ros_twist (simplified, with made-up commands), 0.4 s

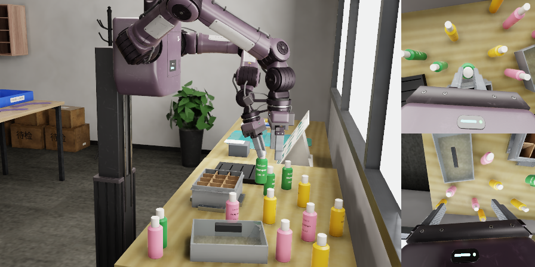R 542 -300 294, 0 0 -100, -19 98 0, 110. L 472 -8 203, 33 -8 -94, -24 -97 0, 23. Base. Camera 621 -1544 624, -23 95 -23, 97 24 2

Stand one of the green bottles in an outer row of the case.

right_twist: {linear: {x: 0.000, y: 0.000, z: 0.000}, angular: {x: 0.00, y: 0.00, z: 0.00}}
right_gripper: {position: 0.110}
left_twist: {linear: {x: -0.217, y: -0.023, z: 0.023}, angular: {x: 0.00, y: -0.01, z: -0.24}}
left_gripper: {position: 0.018}
cmd_vel: {linear: {x: 0.000, y: 0.000}, angular: {z: 0.000}}
